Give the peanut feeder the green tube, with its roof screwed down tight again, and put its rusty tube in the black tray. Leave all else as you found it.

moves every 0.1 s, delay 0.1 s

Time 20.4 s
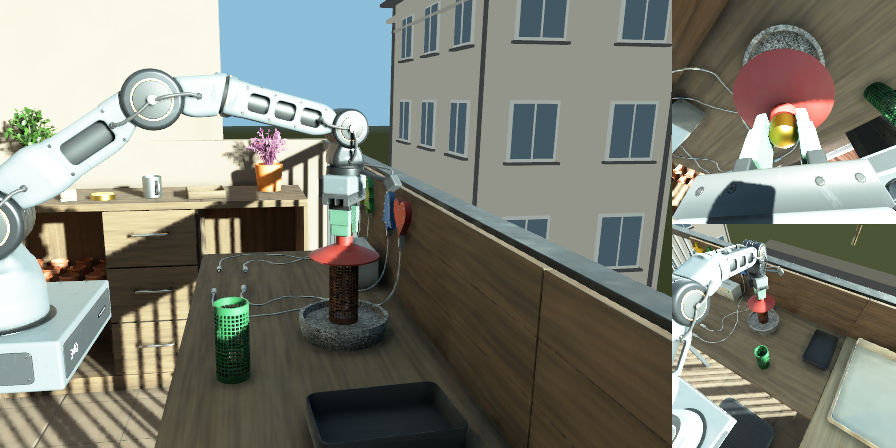C512 R504563514500600500473500404029e424501487

R500500500500446500500
R500500500500445500500
R500500500501445500500
R500500500500446500500
R500500500500445500500
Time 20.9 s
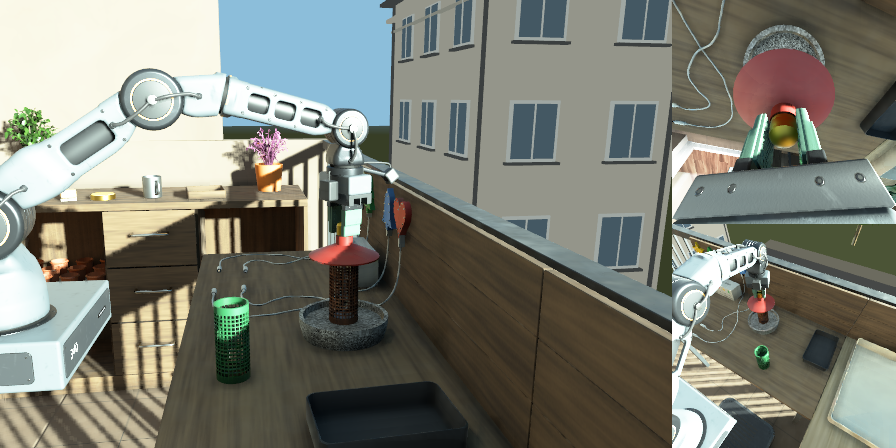C512 R504563514500600500569500427029e424501487

R500500500501445500500
R500500500501445500500
R500500500500446500500
R500500500500446500500
R500500500501445500500
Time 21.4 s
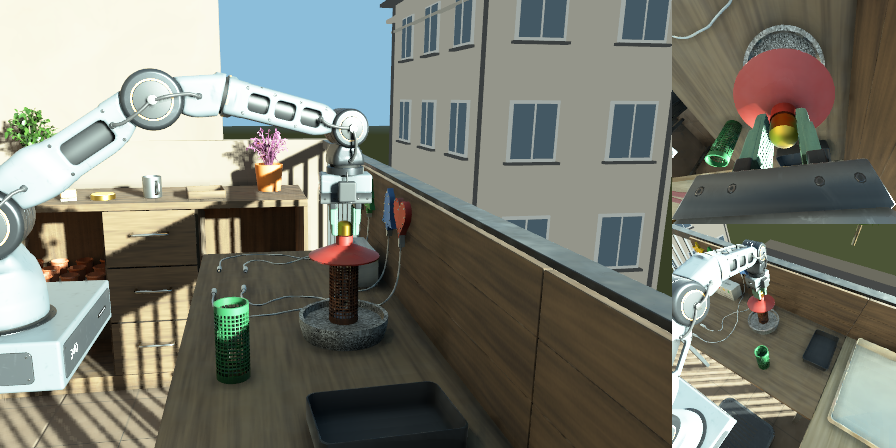C512 R504563514500600500598500521029e424501487

R500500500501445500500
R500501500500445500500
R500501500500445500500
R500501500501445500500
R500501500501449500500
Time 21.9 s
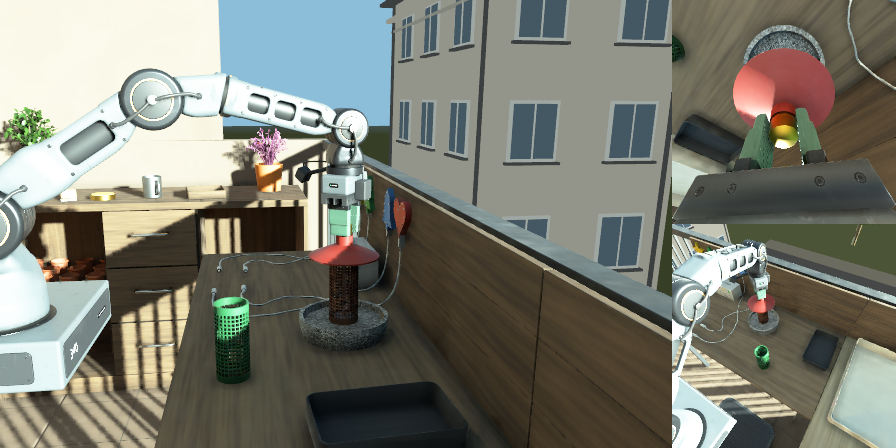C512 R504563514500600500533500595029e424501487

R500501500500468500500
R500501500500489500500
hold
hold
R500501500500500500512
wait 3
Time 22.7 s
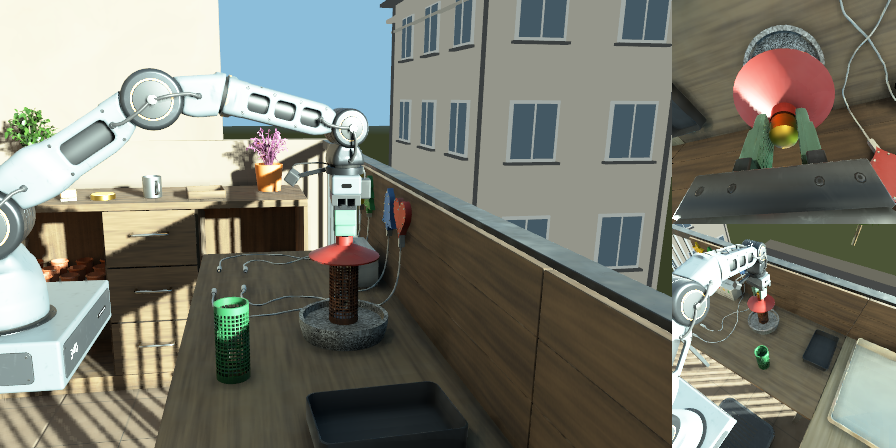C512 R504563514500600500494500600029e424501487

hold
hold
R500499500500504500500
R500498500500512500500
R500498500500525500500
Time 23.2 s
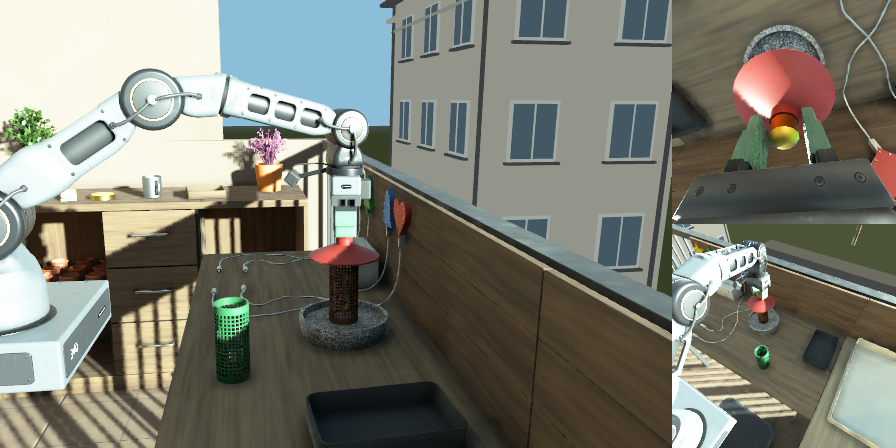C512 R504563514500600500496500600041e424501487

R500499500500540500500
R500500500500550500500
R500500500500553500500
R500500500500553500500
R500500500500553500500
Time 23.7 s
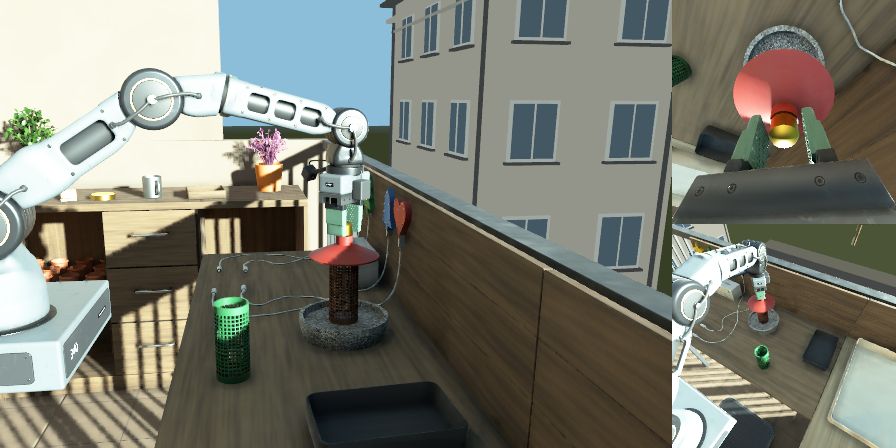C512 R504563514500600500565500576041e424501487

R500500500500553500500
R500500500500553500500
R500500500500554501500
R500500500500554501500
R500500499500554500500
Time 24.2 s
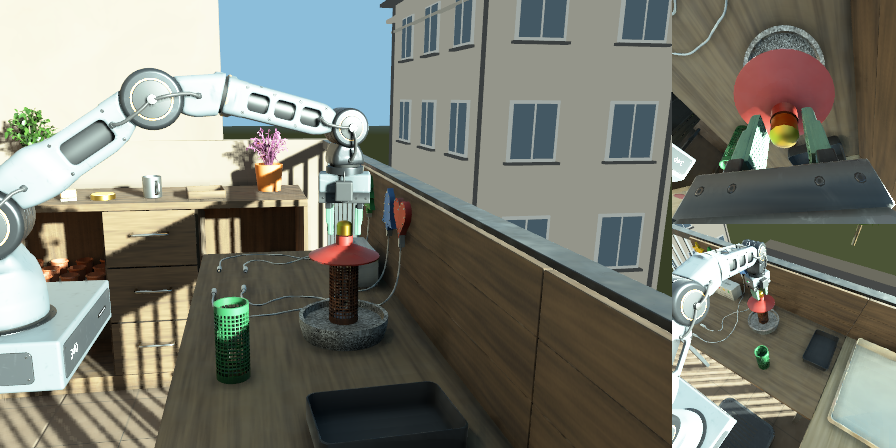C512 R504563514500600500599500486041e424501487

R500500499500553500500
R500499500500553500500
R500500500500553500500
R500500500500554500500
R500500500500553500500
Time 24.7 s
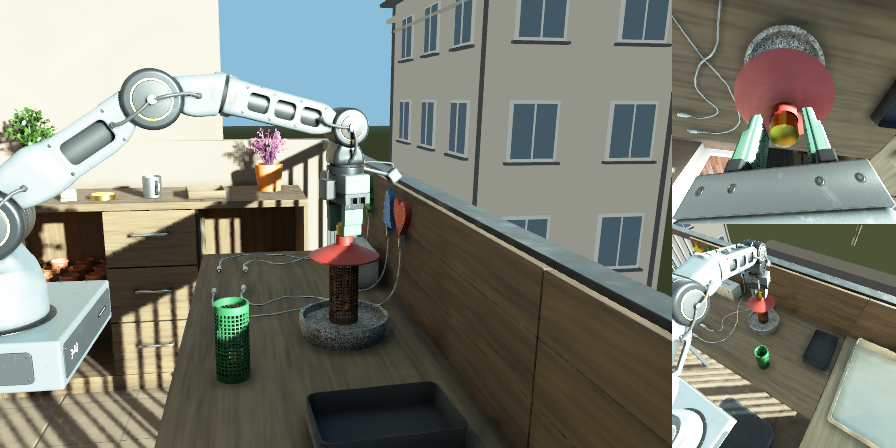C512 R504563514500600500541500409041e424500486

R500500500500553501500
R500500500500554501500
R500500500500554500500
R500500500500553500500
R500500500500553500500
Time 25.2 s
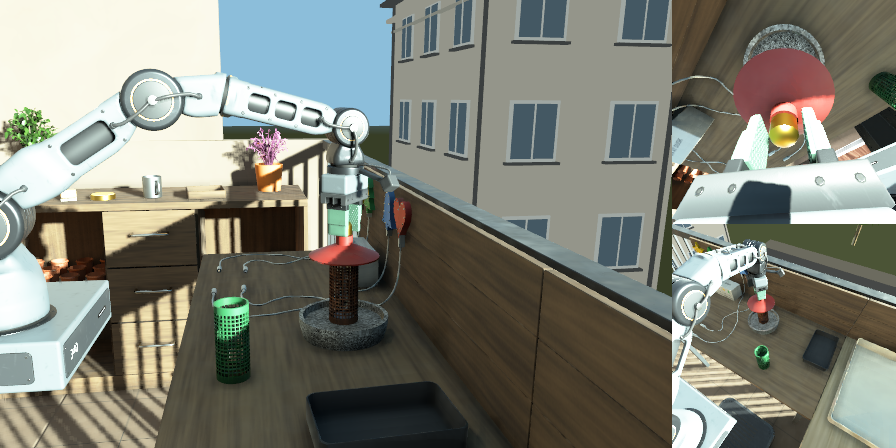C512 R504563514500600500445500416041e424501486

R500500500500554500500
R500500500500554500500
R500499500500553500500
R500500500500553500500
R500500500500554500500
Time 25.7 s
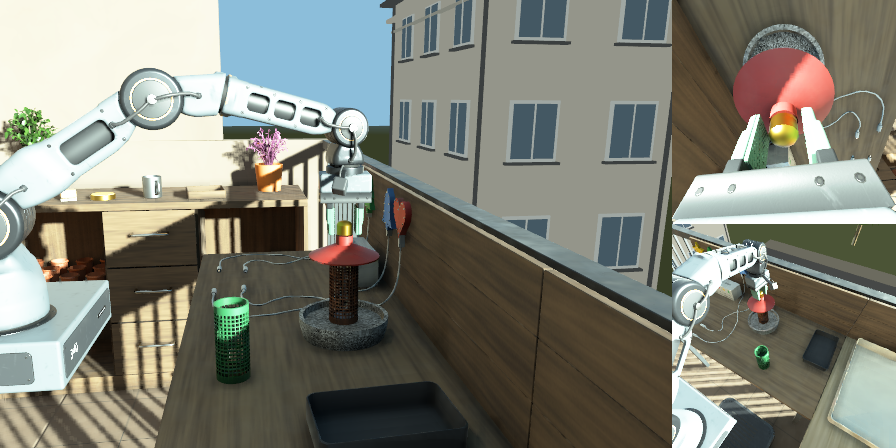C512 R504563514500600501400500501041e424500486

R500500500500553501500
R500500500500553501500
R500500500500541500500
R500500500500520500500
hold
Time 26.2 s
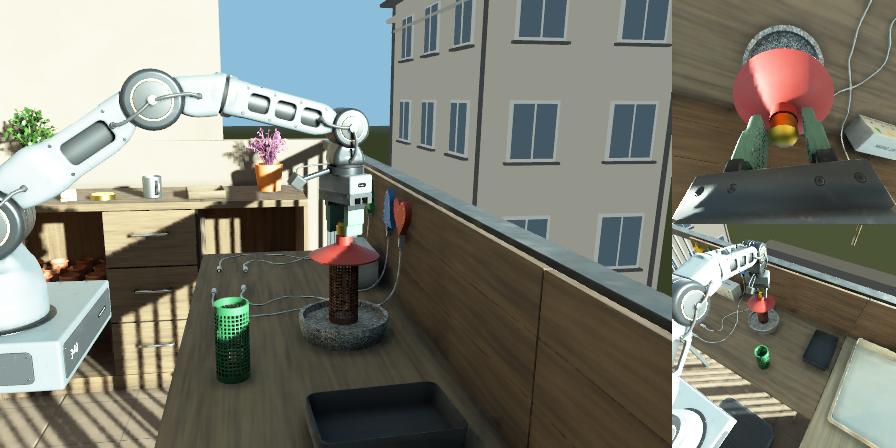C512 R504563514500600501441499581041e424501486

hold
hold
R500500500500500500460
hold
hold
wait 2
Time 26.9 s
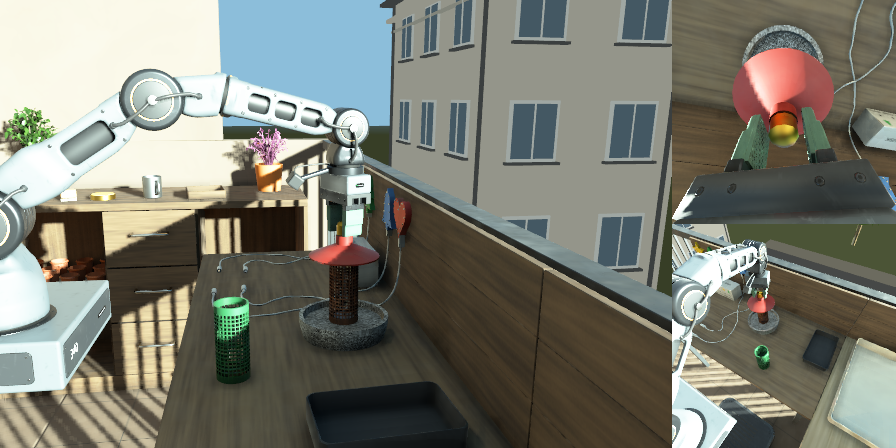C512 R504563514500600501445499584036e425501486

hold
hold
hold
R500499500500488500500
R500499500500466500500
R500499500500450499500
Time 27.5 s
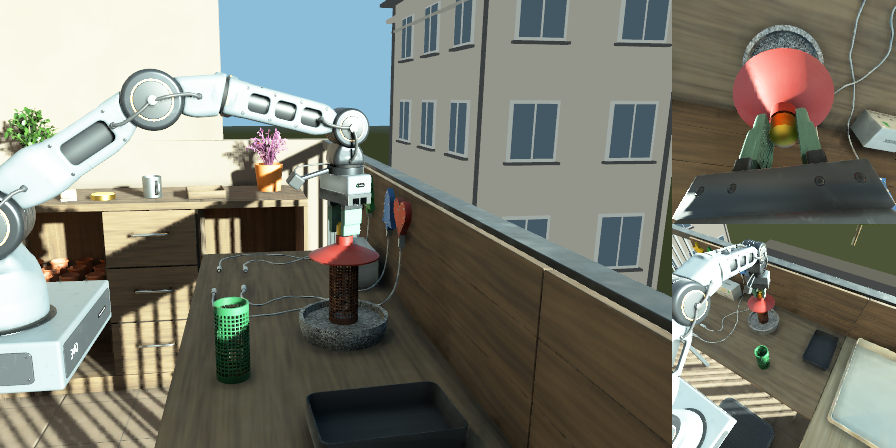C512 R504563514500600501440499580029e425501486

R500500500500446499500
R500500500500445500500
R500500500500445499500
R500500500501446499500
R500500500501446500500
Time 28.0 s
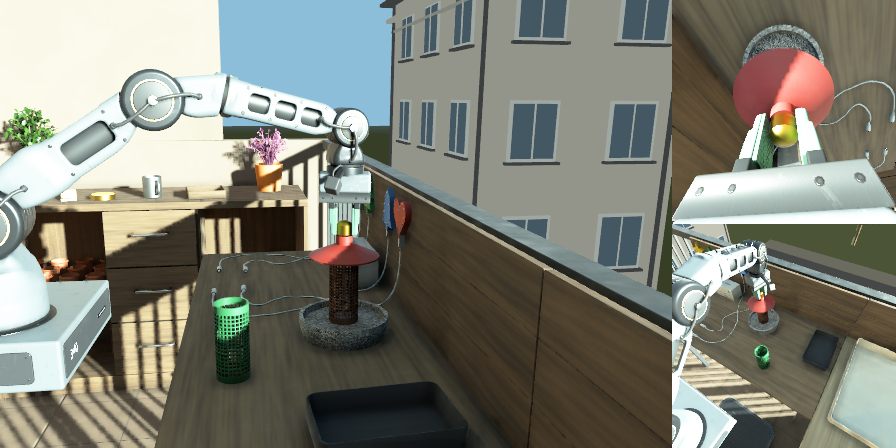C512 R504563514500600500400500494029e424501487

R500500500500445499500
R500500500501445499500
R500500500501445500500
R500500500501445500500
R500500500501445500500
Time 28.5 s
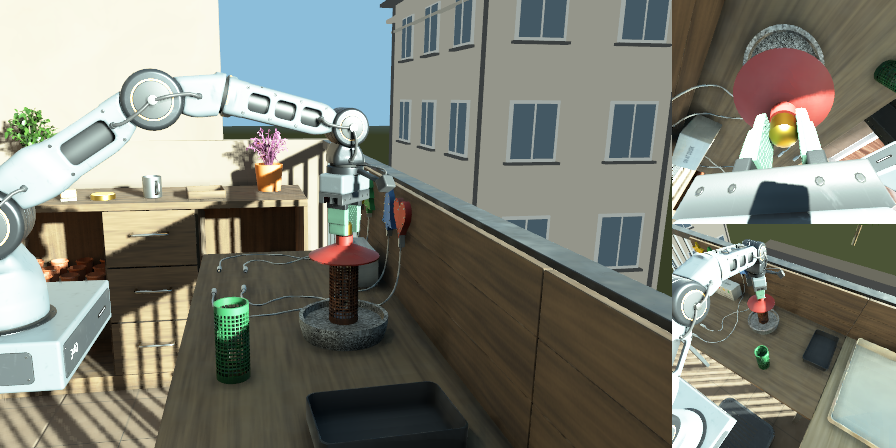C512 R504563514500600500453500412029e424501487

R500500500501445500500
R500500500501445500500
R500500500501445500500
R500500500501445500500
R500500500501445500500
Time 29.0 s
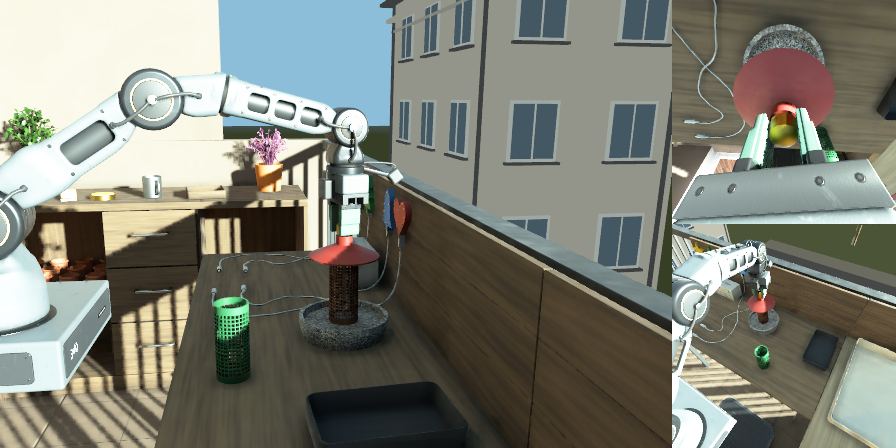C512 R504563514500600500552500414029e424501487

R500500500501445500500
R500500500501446500500
R500500500501445500500
R500500500501445500500
R500500500500445500500
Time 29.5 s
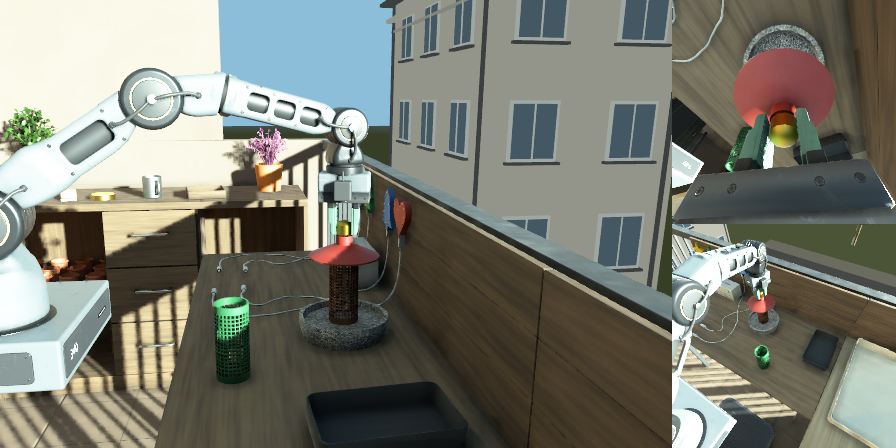C512 R504563514500600500600500500029e424500486

R500500500500445500500
R500500500500446500500
R500500500500446500500
R500500500500445500500
R500500500500445500500
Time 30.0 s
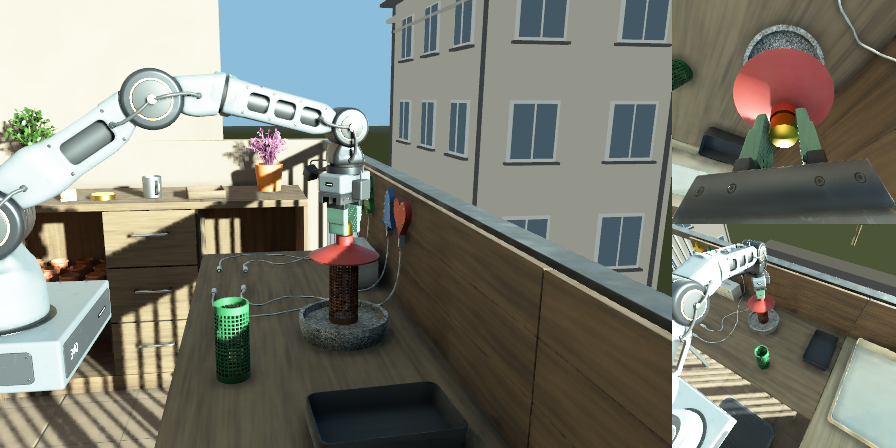C512 R504563514500600500551500586029e424500486

R500500500500458500500
R500500500500479500500
hold
hold
R500500500500500500512
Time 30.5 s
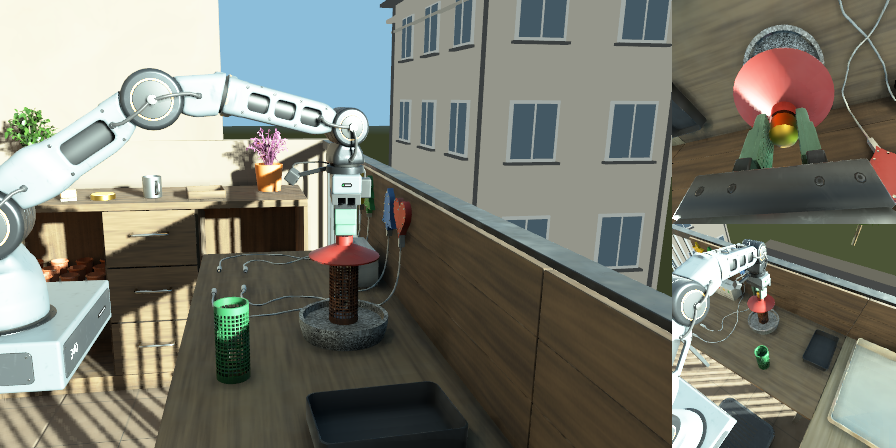C512 R504563514500600500494500600029e424501487

hold
hold
hold
hold
hold
R500500500500504500500
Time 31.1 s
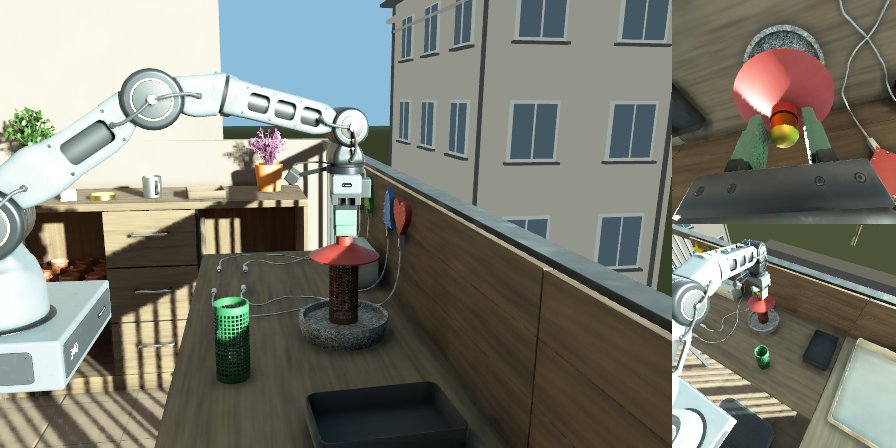C512 R504563514500600500494500600041e424501487

R500500500500523500500
R500500500500543500500
R500500500500553500500
R500500500500555500500
R500500500500555501500
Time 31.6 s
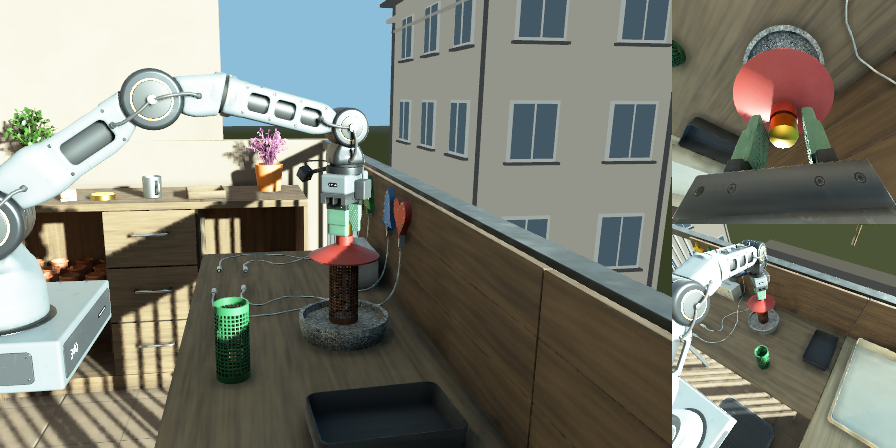C512 R504563514500600500555500584041e424501487

R500500500500555501500
R500500500500555500500
R499500500500555500500
R500500500500555500500
R500500499500555500500
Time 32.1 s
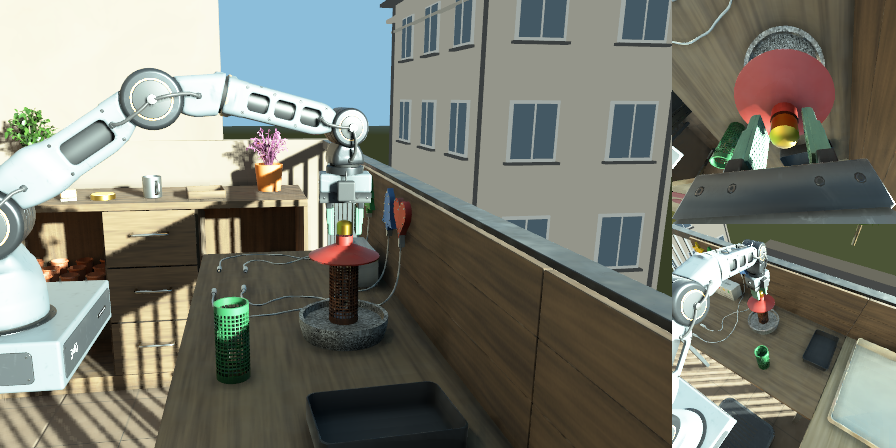C512 R504563514500600501600500496041e424501487

R500500499500555500500
R500499500500555501500
R500500500500554501500
R500500500500555500500
R500500500500555500500
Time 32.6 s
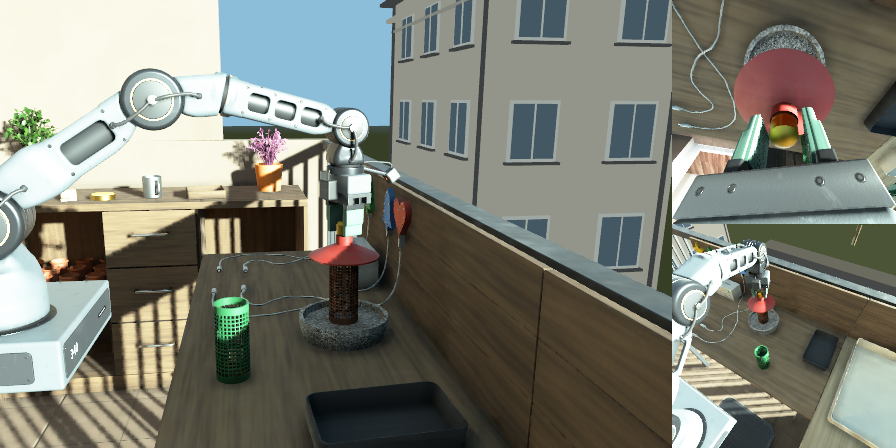C512 R504563514500600500548500412041e424501486

R500500500500555500500
R500500500500555501500
R500500500500555501500
R500500500500554500500
R500500500500554500500
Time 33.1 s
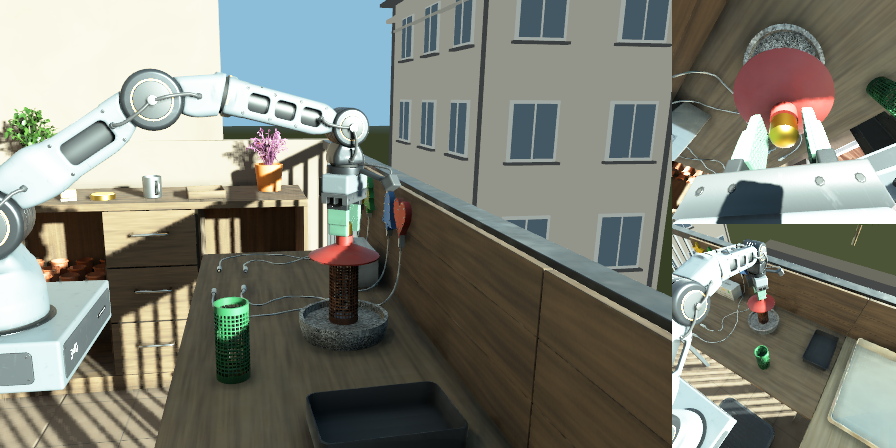C512 R504563514500600500449500414041e425501486

R500500500500555500500
R500500500500555500500
R500500500500555500500
R500499500500555500500
R500500500500554501500
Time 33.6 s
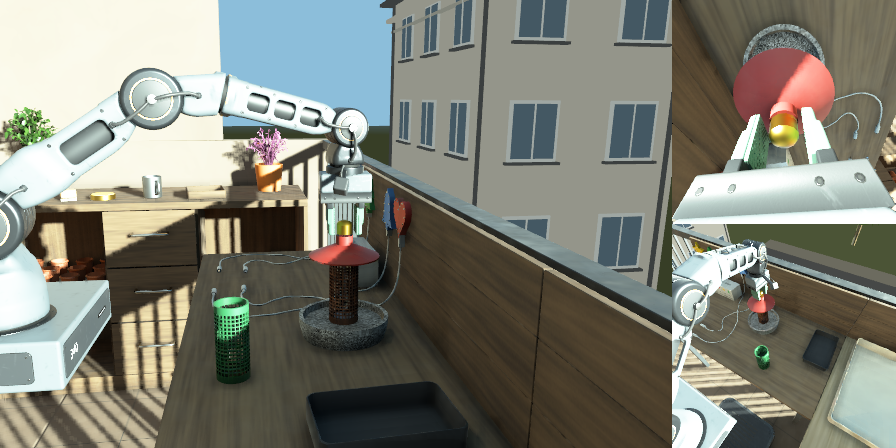C512 R504563514500600501400500498041e424500486

R500500500500555501500
R500500500500555500500
R500500500499551500500
R500500500500532500500
hold
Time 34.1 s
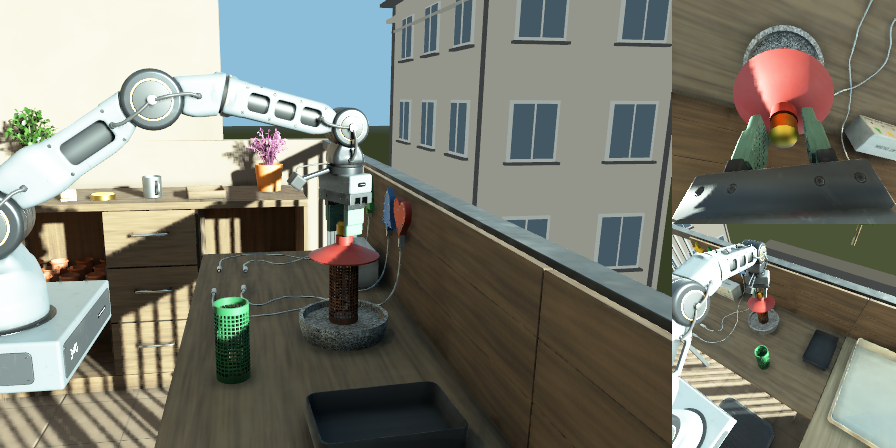C512 R504563514500600500442500581041e424501487

R500500499500501500500
hold
R500500500500500500460
hold
hold
hold
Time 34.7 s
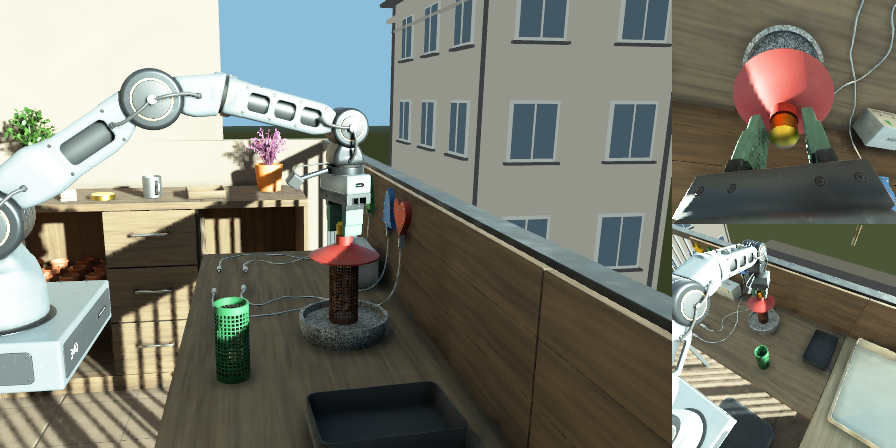C512 R504563514500600501445500584040e424501486

hold
hold
hold
R500498500
R500497500500496500500
R500497500500477500500
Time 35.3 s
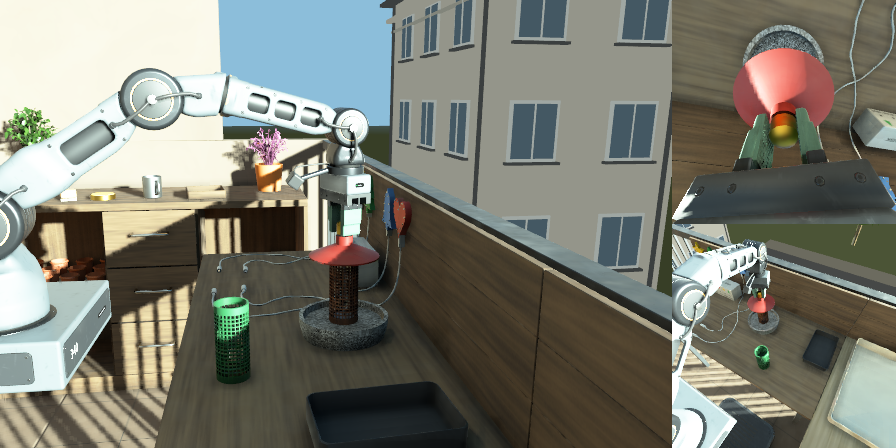C512 R504563514500600500445500583029e424501486

R500497500500457500500
R500497500500447500500
R500497500500446500500
R500497500500446500500
R500497500500445500500
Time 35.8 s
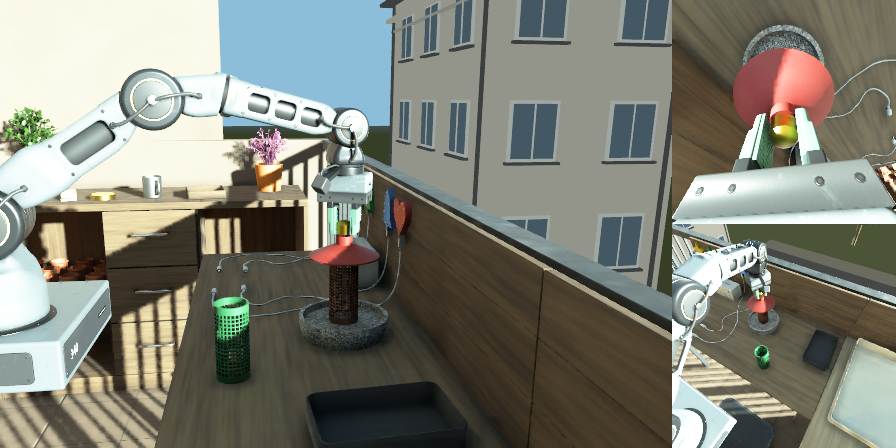C512 R504563514500600500401500515029e424501487

R500497500500445500500
R500497500501446500500
R500497500501445500500
R500497500500445499500
R500497500501445499500
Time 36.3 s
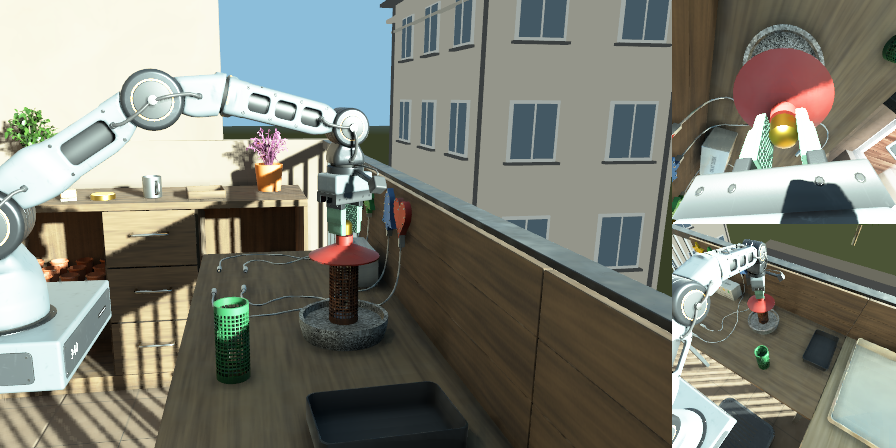C512 R504563514500600500436500423029e424501487

R500497500501446500500
R500497500500446500500
R500497500501445500500
R500497500501446500500
R500497500501446500500
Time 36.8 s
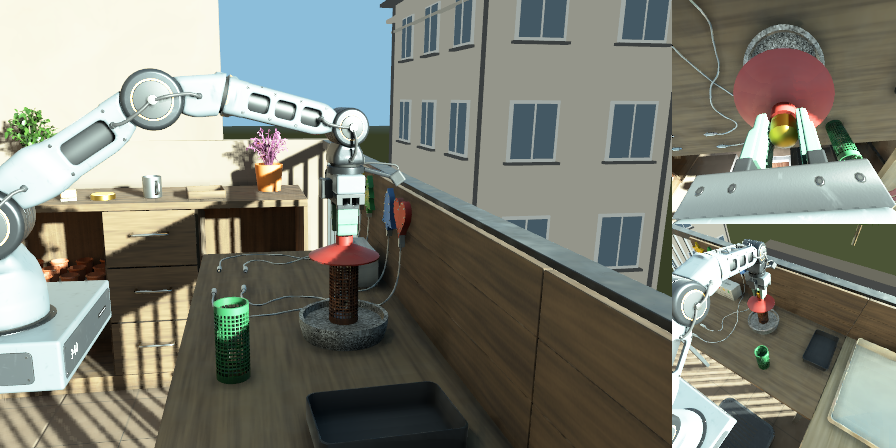C512 R504563514500600500532500405029e424501487

R500497500501445500500
R500497500501445500500
R500497500501445500500
R500499500500449500500
R500502500500469500500
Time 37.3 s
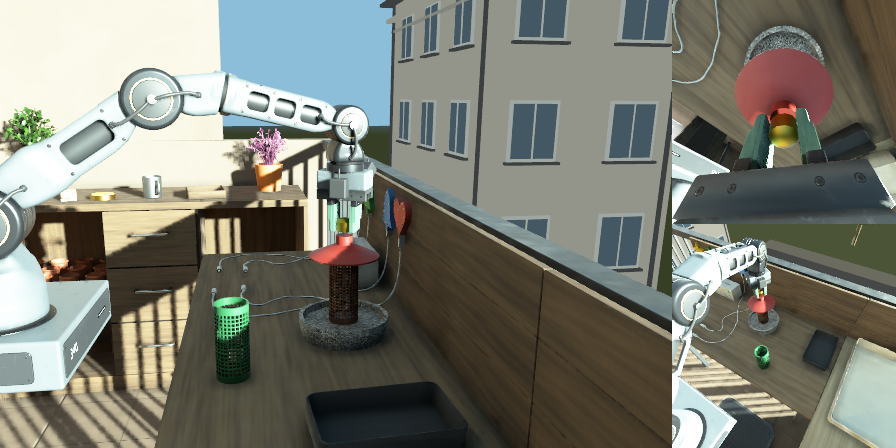C512 R504562514500600501598500478029e424500486

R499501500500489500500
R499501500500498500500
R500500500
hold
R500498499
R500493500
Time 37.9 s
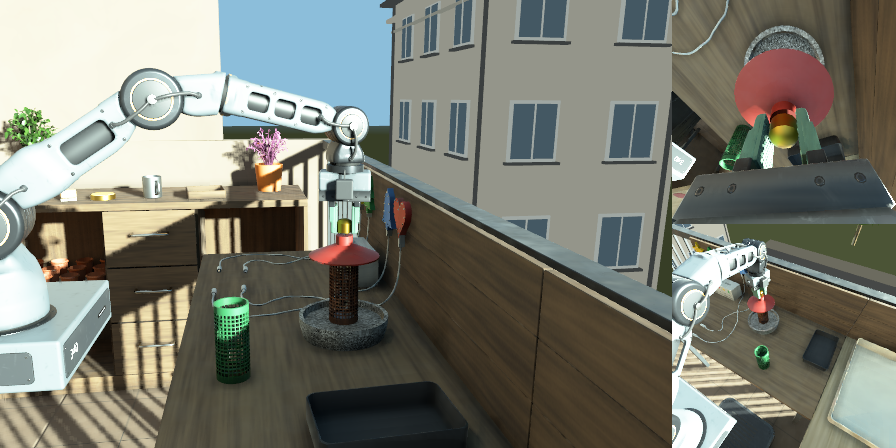C512 R504562514500600500600500497029e424501487

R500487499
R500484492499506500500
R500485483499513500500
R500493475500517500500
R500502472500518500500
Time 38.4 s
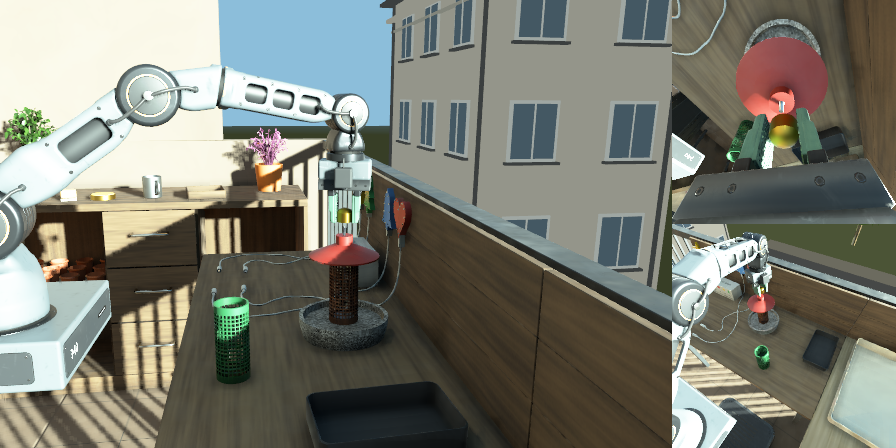C512 R504556510500600500599500487030e423499485

R500508471500519500500
R500512472500519500500
R500515472500519500500
R501517473500519500500
R501519475500519500500
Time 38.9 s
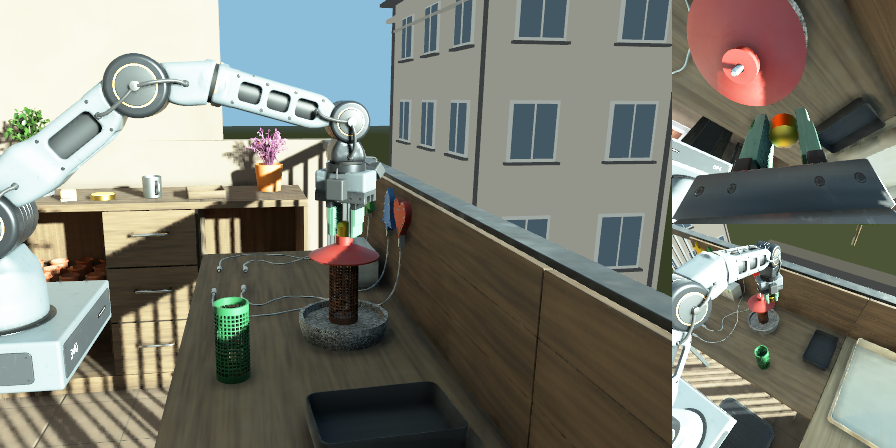C512 R505560495500600500589500454029e422495478

R500521476500518500500
R500523477500518500500
R500524478500519500500
R500526479499519500500
R500528480499519500500
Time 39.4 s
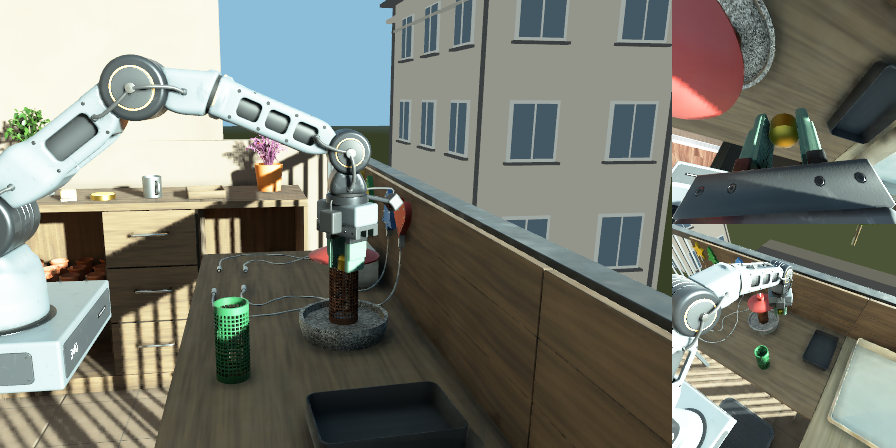C512 R505572482500600500567500426029e424497473

R500531482500519500500
R501532484500519500500
R501533486500518500500
R500535488500518500500
R500537490500519500500
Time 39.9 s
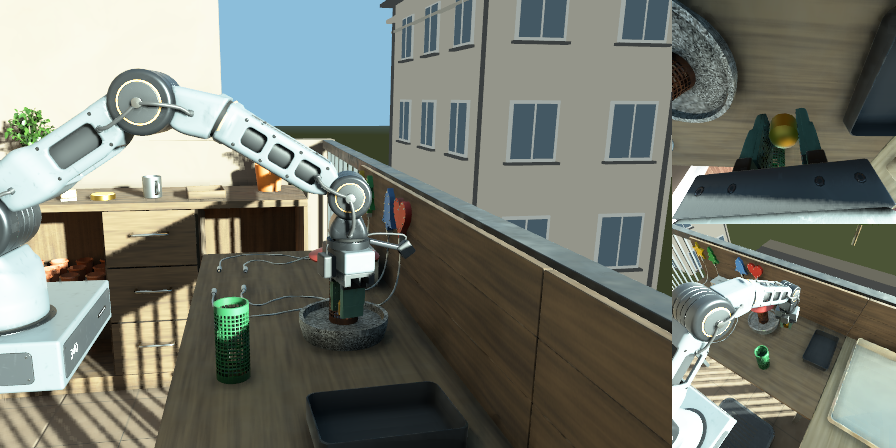C512 R505589472500600500537500407029e429502469

R500538492500519500500
R500537495500517499500
R500534498500514499500
R500526499500509500500
R500517499
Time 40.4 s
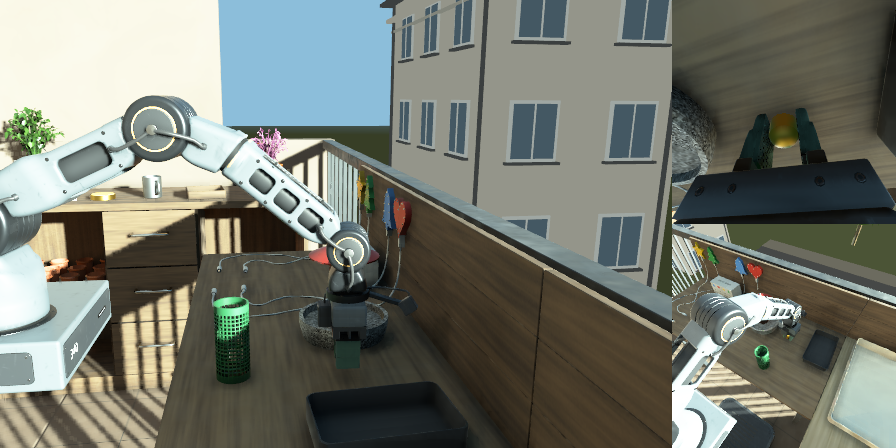C512 R505610469500600500505500400029e434512467

R500508500
hold
R500500500500500500500
hold
R500500500500500500524
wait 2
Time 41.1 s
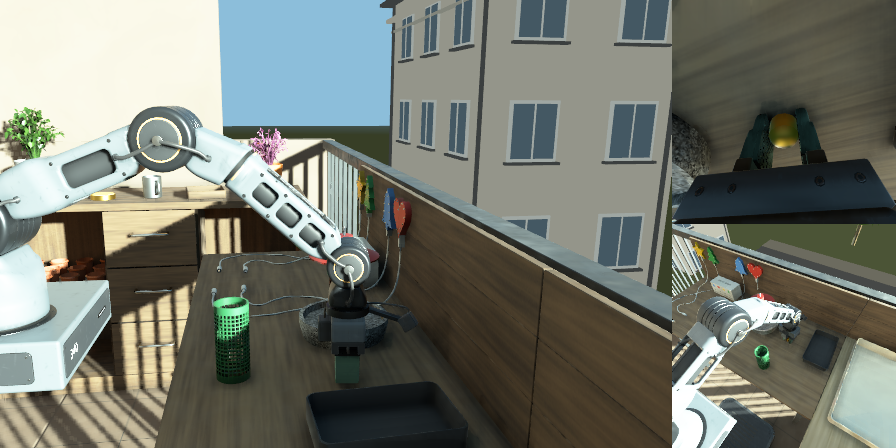C512 R505614469500600500502500400029e436515467

hold
hold
hold
R500498500
R500486500
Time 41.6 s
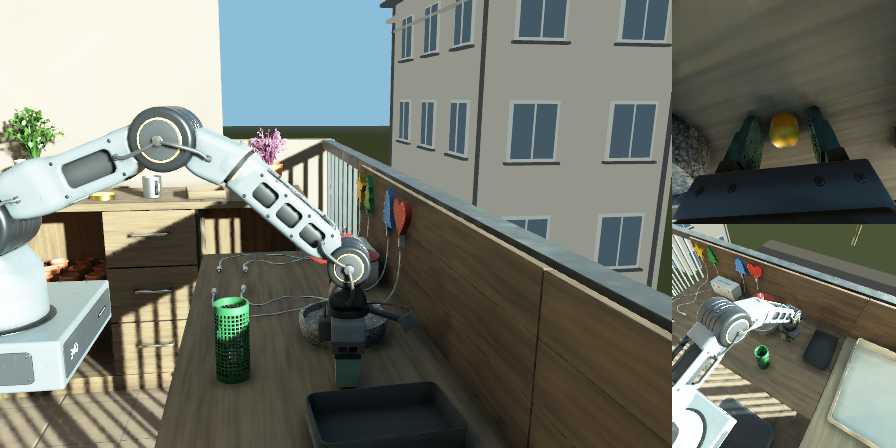C512 R505614469500600500502500400053e436515467

R500472500500500499500
R500459502500500495500
R500451504500500491500
R499447508500498489500
R498448512500497488500
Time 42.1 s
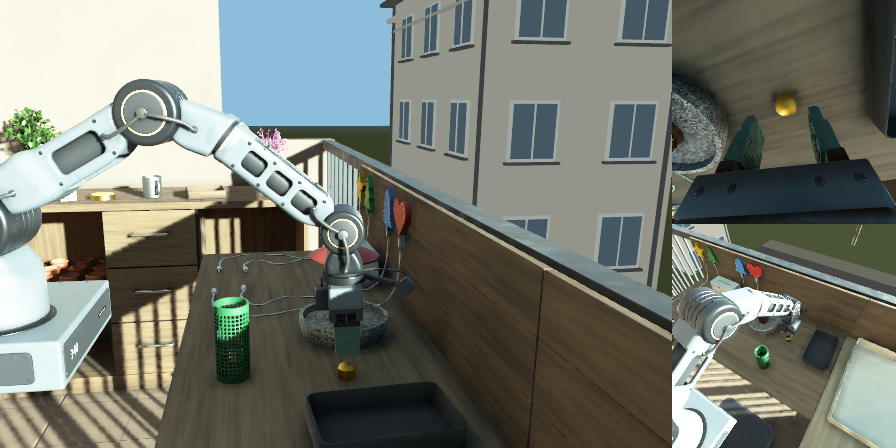C512 R506598469507600500502500400053e429503468

R496450518501496488500
R495452523501496489500
R494456529501494489500
R492459534501493488500
R491464539502492488500
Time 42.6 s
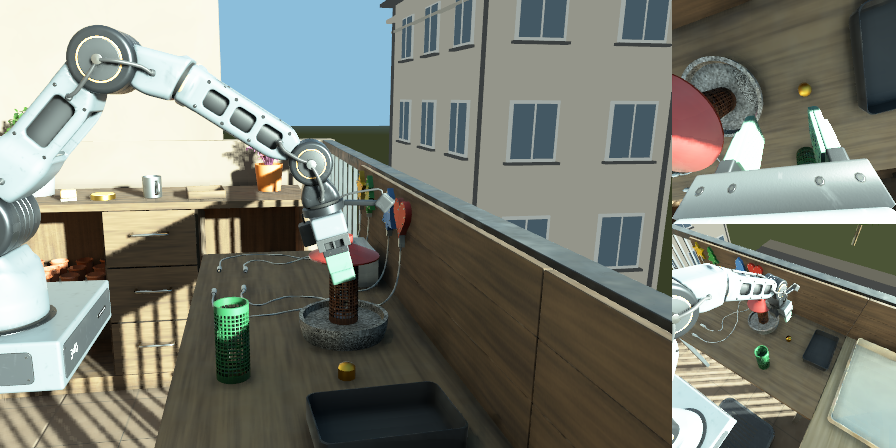C512 R503571480529596503510500400053e412485471

R491470544502491489500
R493479548502490489500
R495486549503490489500
R502498541503491491500
R507507529502494493500
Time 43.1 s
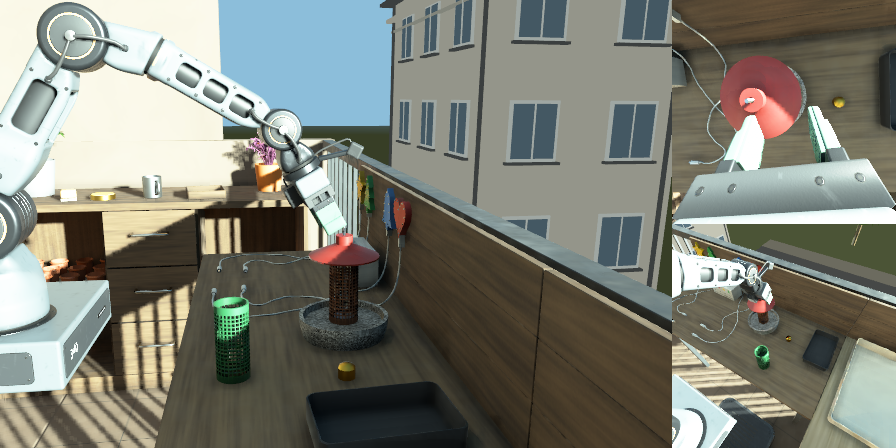C512 R499556505548587513526500404053e400478477

R507508515502497496500
hold
R500499500
hold
R501501500500500500494
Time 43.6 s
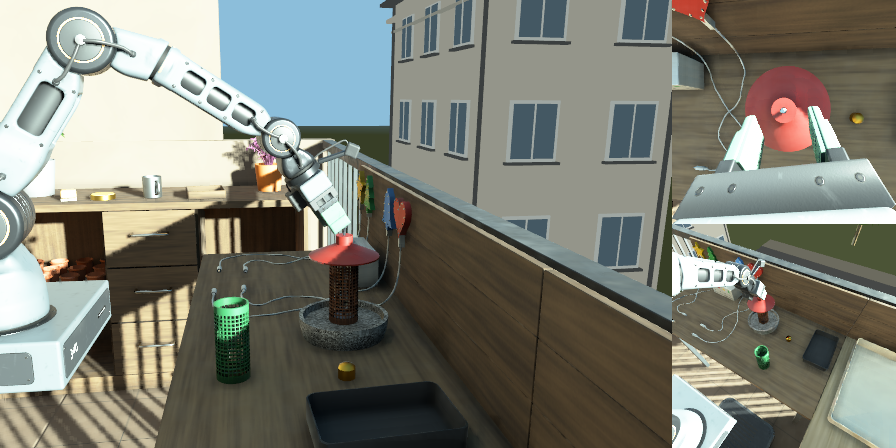C512 R501558513553583518532500405053e402479479

R508507502
R514514504
R516516505
R513512504
R507507502
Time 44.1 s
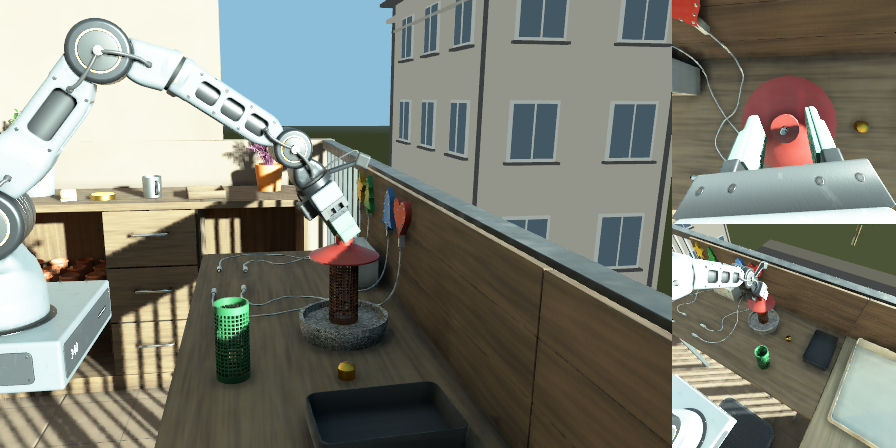C512 R507564514553583518532500405047e407483481

hold
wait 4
R500499500500500500460
R500500500500500500460
R500500500500500500460
R500500500500500500460
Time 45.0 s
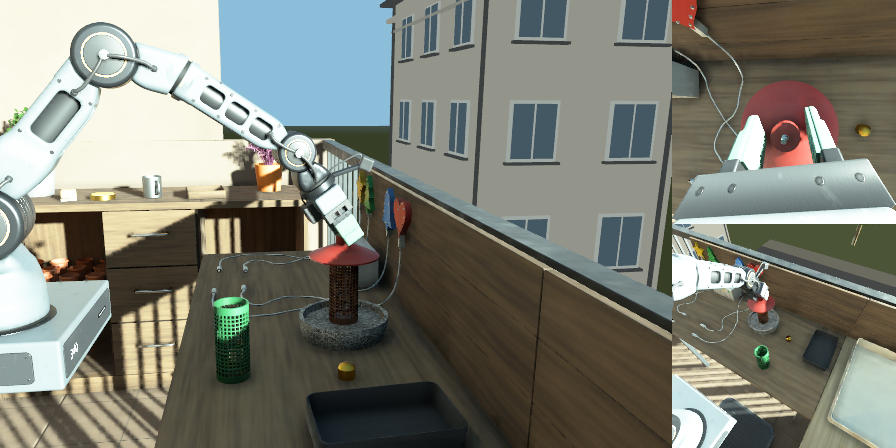C512 R508565515553583518532500405044e409484482

R500500500500500500465
hold
R500493500
R500480500
R500465500
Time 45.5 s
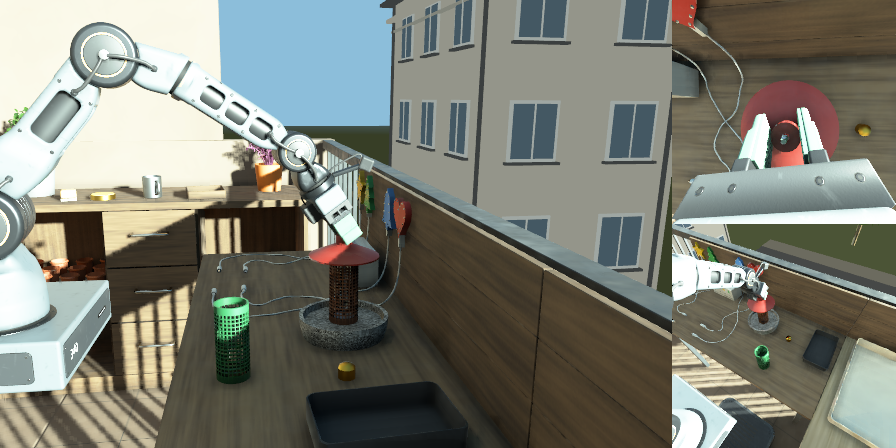C512 R508564515553583518532500405031e409484481

R500457500
R496458499
R488468499
R477485498
R465503497499498500500
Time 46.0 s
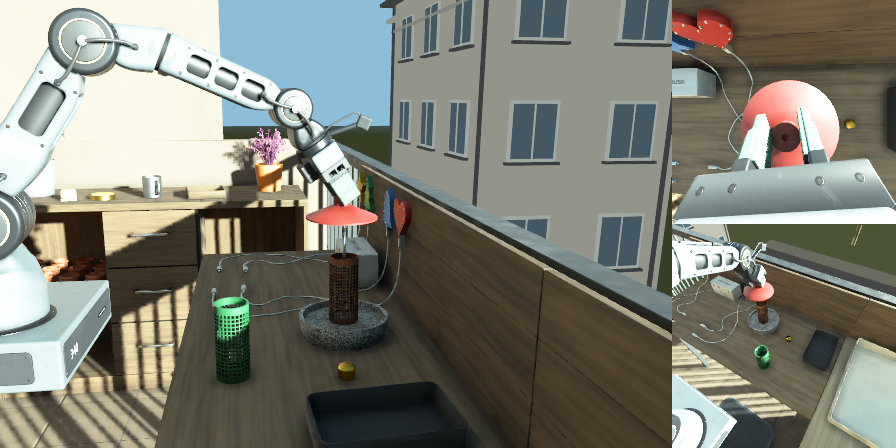C512 R505544515553583518532500405031e401479479

R457517496
R455526496500498500500
R456533496500497500500
R459536497500497501500
R462539497500497501500
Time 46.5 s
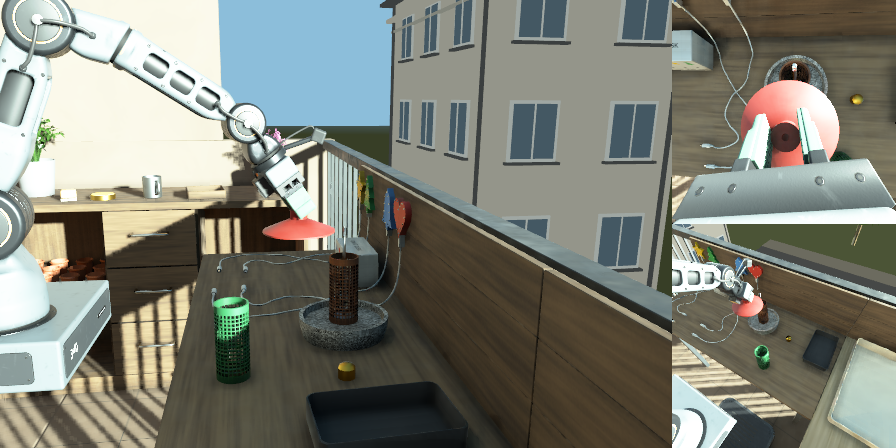C512 R484554512553583519535499407031e387472476

R465541497
R467544497500498500500
R470546498500497500500
R475548498
R480549498500499501500
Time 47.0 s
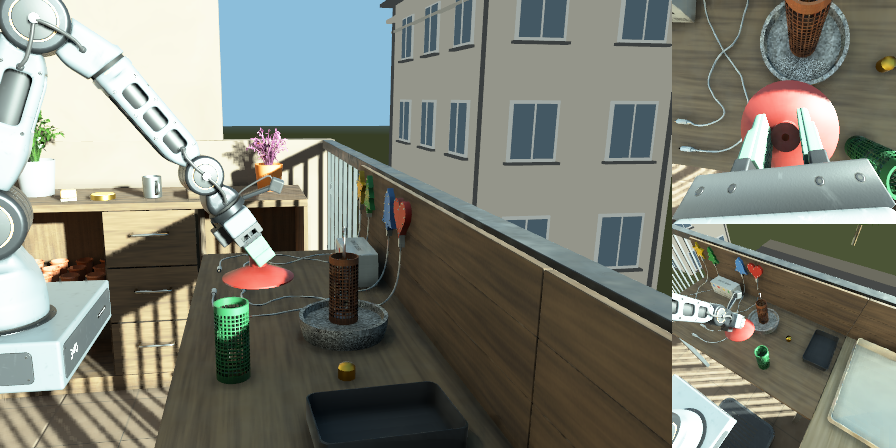C512 R465577511552583522540500408031e387472477

R485546498
R491540499500499500500
R496531500500499500500
R499522500
R500512500
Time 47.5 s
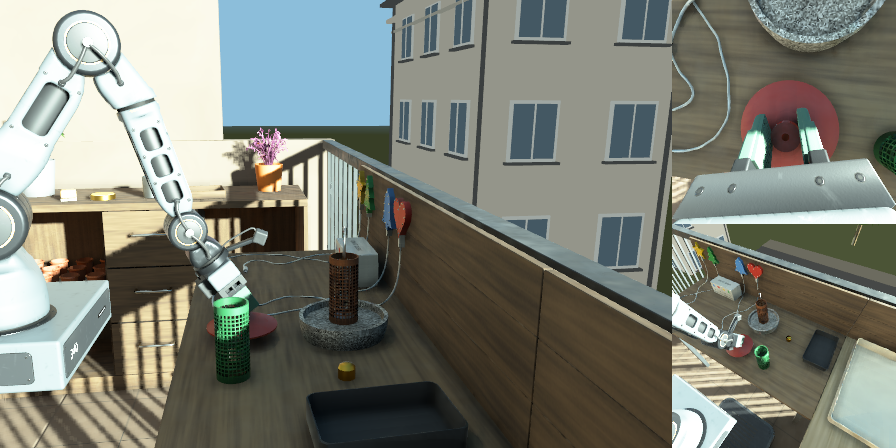C512 R458600510551583523542500409031e402481484

hold
hold
R499501500500500500540
R499500500500500500540
R499500500500500500540
R500500500500500500540
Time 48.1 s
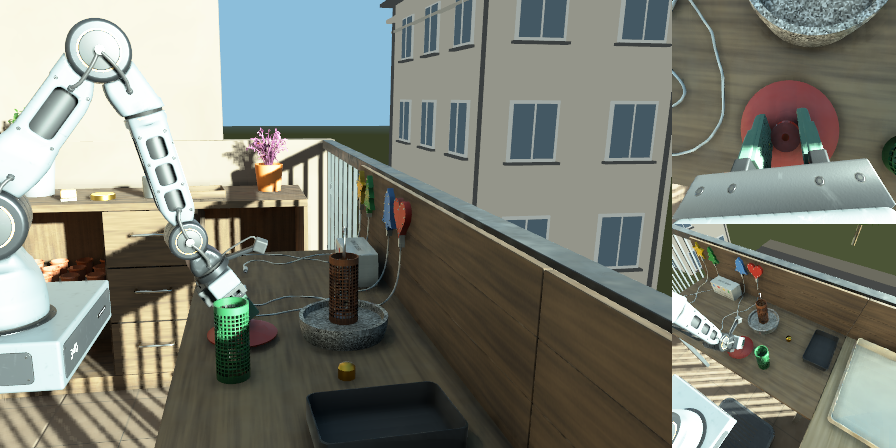C512 R458603510551583523542500409031e405482485

R500500500500500500540
R500499500500500500535
hold
R500498499
R496490498
